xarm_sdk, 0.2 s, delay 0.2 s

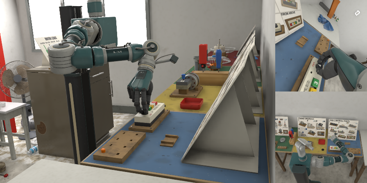R 456 -409 67, 0 -2 -100, -4 -100 2, 16, tips 15 31 124, 24 61 125, 6 63 125, -10 43 56, -22 42 51. Camera 824 -1332 383, -38 89 -24, 92 38 -6
arm.set_servo_cartesian([456.3, -409.0, 67.4, 179.0, -0.2, -2.5])
arm.set_gripper_position(146)
arm.move_thumb(15.2, 30.6, 123.9)
arm.move_index(24.4, 61.1, 125.1)
arm.move_middle(5.7, 62.9, 124.8)
arm.move_ring(-10.0, 43.2, 55.8)
arm.move_little(-21.9, 41.9, 50.9)

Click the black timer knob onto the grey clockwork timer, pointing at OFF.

arm.set_servo_cartesian([456.2, -408.8, 54.3, 179.1, 0.0, -2.4])
arm.set_gripper_position(6)
arm.move_thumb(18.9, 59.5, 111.9)
arm.move_index(21.0, 44.3, 118.3)
arm.move_middle(5.3, 49.0, 118.0)
arm.move_ring(-10.4, 42.7, 55.8)
arm.move_little(-21.5, 41.9, 50.8)
